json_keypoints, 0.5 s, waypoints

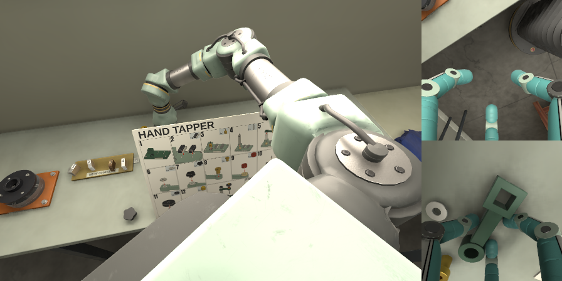R 557 -252 15, 0 0 -100, -84 54 0, 37, tips 0 -28 146, 22 13 147, -23 13 147. L 376 287 319, 0 0 -100, -51 -86 0, 59, tips 0 37 146, 32 -18 147, -33 -19 147. Base. Head -42 54. Camera 81 -48 652, 43 -39 -81, -67 -74 0
{"right": {"points": [556.3, -252.3, 135.3, 580.8, -267.7, 15.3, 532.4, -236.8, 15.2], "thumb": [0.0, -27.7, 146.5], "index": [22.2, 12.9, 147.0], "middle": [-23.3, 13.3, 146.6]}, "left": {"points": [375.7, 287.8, 438.7, 355.5, 253.4, 318.8, 395.9, 321.2, 318.5], "thumb": [0.0, 37.2, 146.3], "index": [32.4, -18.5, 146.6], "middle": [-32.7, -19.1, 146.7]}, "base": [0.0, 0.0, 0.000], "head": [-0.731, 0.942]}

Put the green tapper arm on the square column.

{"right": {"points": [556.4, -252.3, 135.2, 576.0, -264.4, 15.3, 537.7, -240.0, 15.2], "thumb": [0.0, -28.4, 147.0], "index": [13.2, 7.6, 147.0], "middle": [-14.9, 8.5, 146.8]}, "left": {"points": [376.1, 288.0, 438.6, 355.7, 253.5, 318.7, 396.3, 321.2, 318.4], "thumb": [0.0, 37.3, 146.2], "index": [32.5, -18.5, 146.5], "middle": [-32.3, -19.1, 146.6]}, "base": [0.0, 0.2, 0.000]}
